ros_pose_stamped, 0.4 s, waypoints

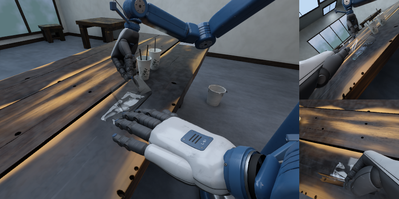R 683 -392 942, -4 75 -66, 53 -54 -65, 0, tips 21 56 177, 23 75 179, 9 64 89, -14 61 79, -31 60 72. L 674 -26 878, 13 -28 -95, -39 87 -31, 42, tips 79 -147 106, 38 -204 137, 6 -218 144, -25 -206 138, -56 -171 126. Camera 783 153 1210, -28 -77 -58, -94 33 2
right_pose: {position: {x: 0.6832, y: -0.3921, z: 0.9422}, orientation: {x: -0.872, y: -0.260, z: -0.094, w: 0.403}}
right_gripper: {position: 0.0000}
right_thumb: {thumb_x: 0.0212, thumb_y: 0.0564, thumb_z: 0.1770}
right_index: {index_x: 0.0232, index_y: 0.0749, index_z: 0.1788}
right_middle: {middle_x: 0.0088, middle_y: 0.0637, middle_z: 0.0891}
right_ring: {ring_x: -0.0141, ring_y: 0.0607, ring_z: 0.0793}
right_little: {little_x: -0.0312, little_y: 0.0595, little_z: 0.0718}
left_pose: {position: {x: 0.6736, y: -0.0256, z: 0.8785}, orientation: {x: -0.210, y: 0.965, z: -0.151, w: 0.036}}
left_gripper: {position: 0.0420}
left_thumb: {thumb_x: 0.0791, thumb_y: -0.1475, thumb_z: 0.1059}
left_index: {index_x: 0.0380, index_y: -0.2036, index_z: 0.1372}
left_middle: {middle_x: 0.0062, middle_y: -0.2181, middle_z: 0.1445}
left_ring: {ring_x: -0.0250, ring_y: -0.2060, ring_z: 0.1382}
left_little: {little_x: -0.0558, little_y: -0.1709, little_z: 0.1257}

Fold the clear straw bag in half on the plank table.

right_pose: {position: {x: 0.7220, y: -0.4267, z: 0.9061}, orientation: {x: -0.842, y: -0.196, z: -0.023, w: 0.503}}
right_thumb: {thumb_x: 0.0221, thumb_y: 0.0688, thumb_z: 0.1722}
right_index: {index_x: 0.0253, index_y: 0.0607, index_z: 0.1738}
right_middle: {middle_x: 0.0088, middle_y: 0.0636, middle_z: 0.0895}
right_ring: {ring_x: -0.0143, ring_y: 0.0604, ring_z: 0.0795}
right_little: {little_x: -0.0306, little_y: 0.0595, little_z: 0.0718}
left_pose: {position: {x: 0.6736, y: -0.0256, z: 0.8783}, orientation: {x: -0.214, y: 0.964, z: -0.152, w: 0.037}}
left_gripper: {position: 0.0410}
left_thumb: {thumb_x: 0.0789, thumb_y: -0.1478, thumb_z: 0.1059}
left_index: {index_x: 0.0380, index_y: -0.2043, index_z: 0.1370}
left_ring: {ring_x: -0.0247, ring_y: -0.2053, ring_z: 0.1386}
left_little: {little_x: -0.0565, little_y: -0.1740, little_z: 0.1208}
